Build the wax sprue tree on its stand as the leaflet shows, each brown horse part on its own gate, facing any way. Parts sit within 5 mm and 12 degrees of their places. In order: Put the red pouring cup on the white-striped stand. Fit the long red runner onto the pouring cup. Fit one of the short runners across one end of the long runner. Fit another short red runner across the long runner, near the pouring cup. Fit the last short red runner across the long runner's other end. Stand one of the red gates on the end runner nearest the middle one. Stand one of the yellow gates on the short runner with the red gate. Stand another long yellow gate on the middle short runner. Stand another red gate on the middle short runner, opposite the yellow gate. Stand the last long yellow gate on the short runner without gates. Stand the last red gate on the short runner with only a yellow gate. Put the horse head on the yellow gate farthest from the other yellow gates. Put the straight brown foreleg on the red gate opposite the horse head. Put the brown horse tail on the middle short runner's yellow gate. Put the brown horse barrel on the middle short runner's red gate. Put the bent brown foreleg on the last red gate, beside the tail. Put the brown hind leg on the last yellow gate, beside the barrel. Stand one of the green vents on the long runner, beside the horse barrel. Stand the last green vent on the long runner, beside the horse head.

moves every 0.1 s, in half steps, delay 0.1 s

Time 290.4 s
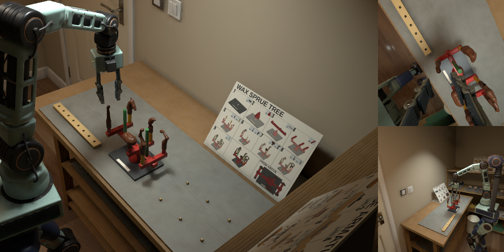C539 R443723554500600500584500554038e408620481

R487512513500476500500
hold
hold
hold
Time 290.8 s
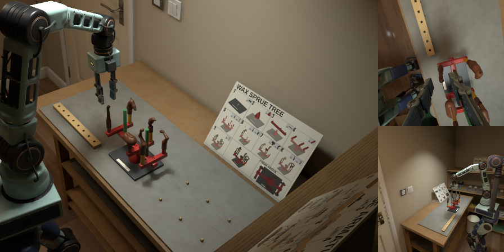C539 R441725557500600500575500567037e409621482

R500522500
R500544498
R500558498
R500562498
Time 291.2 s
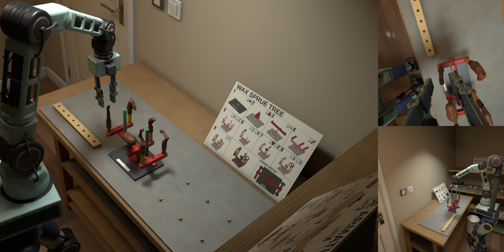C539 R441731556500600500575500566037e411622484

R500570498
R500572500502498500500
R500568500
R500554500
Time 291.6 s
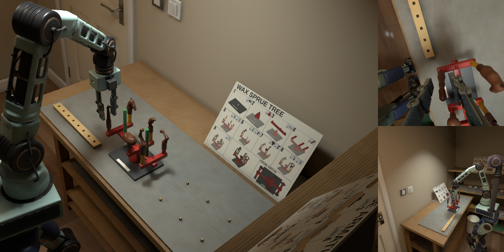C539 R441748556500600500574500567037e417625491

R500538500
R500524500
R498512498
R500504500
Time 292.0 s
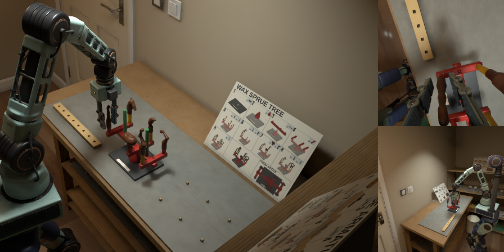C539 R440755556500600500574500567037e419626494

hold
R500500500500500500463
hold
hold
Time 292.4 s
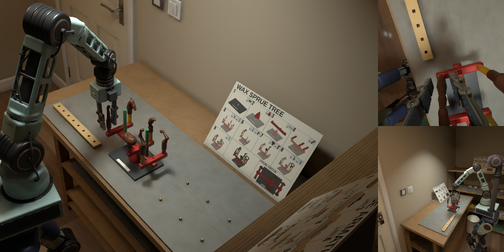C539 R440755556500600500574500567026e419626494

hold
hold
hold
hold
R502500500
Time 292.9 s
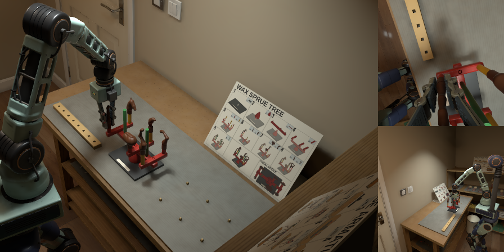C539 R440755556500600500574500567018e419626494

R502500498
R502500498
R502500498
hold
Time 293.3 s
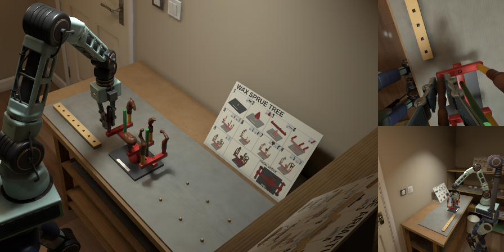C539 R441755556500600500574500567018e419626493

hold
hold
R500500500500500500513
hold
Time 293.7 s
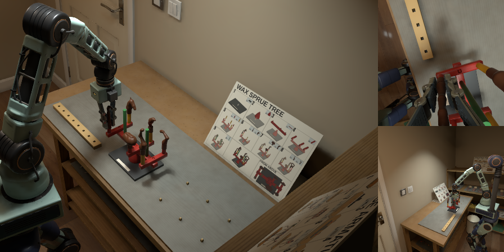C539 R441755556500600500574500567019e419626493

hold
hold
hold
hold
R500478500
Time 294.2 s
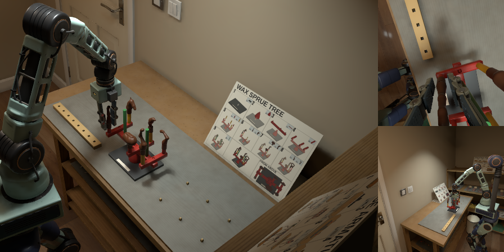C539 R441755556500600500574500567031e419626493

R500456500
R500438500
R500428500
R500420500
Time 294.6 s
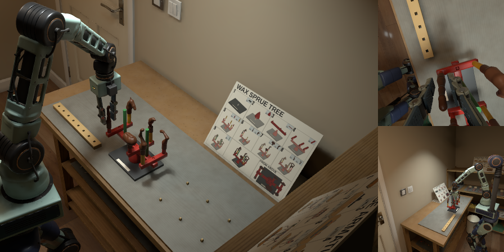C539 R441744556500600500574499567031e414623487

R500420498
R500420498498502500500
R504422496498502500510
R518428484
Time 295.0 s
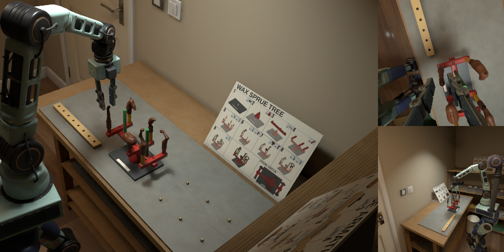C539 R441726555500600500575500566031e408620480

R535438468498500500539
R553454450
R564472437500500500540
R571478432500500500540
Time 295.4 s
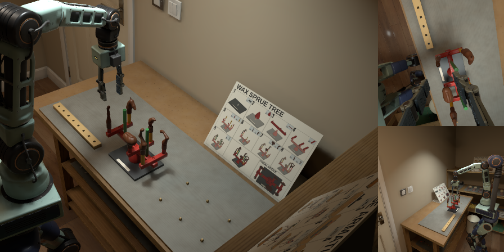C539 R450714547501600500575499566068e405619474

R569480434498500500540
R564480439498500500540
R557484446498500500535
R546486455
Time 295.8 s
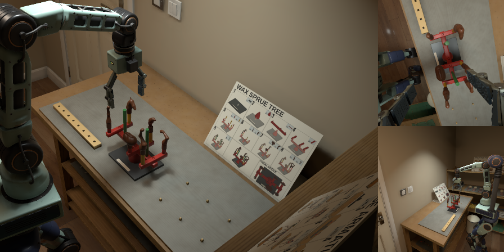C539 R465709533500600500575500567124e405619471

R531492471
R515496486
R506500495
R500500500
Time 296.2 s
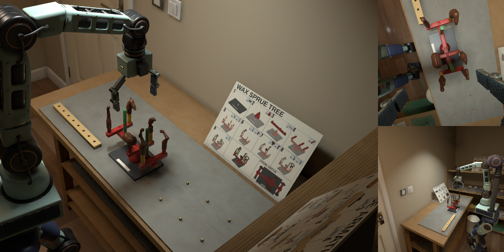C539 R470708528500600500575500567138e406619471

hold
hold
R500500500
hold
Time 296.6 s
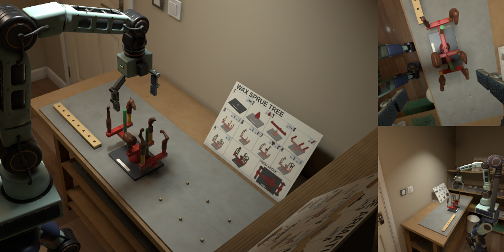C539 R470707528500600500575500567138e406619471

hold
hold
hold
hold
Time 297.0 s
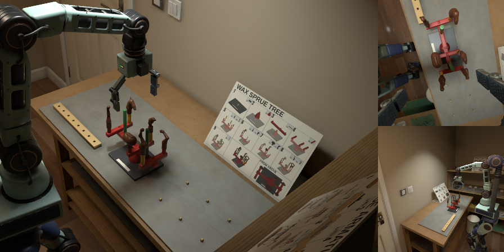C539 R470707528500600500575500567138e406619471

hold
hold
hold
hold
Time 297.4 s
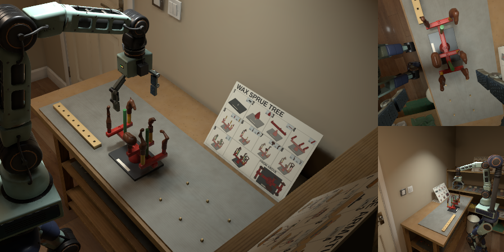C539 R470707528500600500575500567138e406619471

done
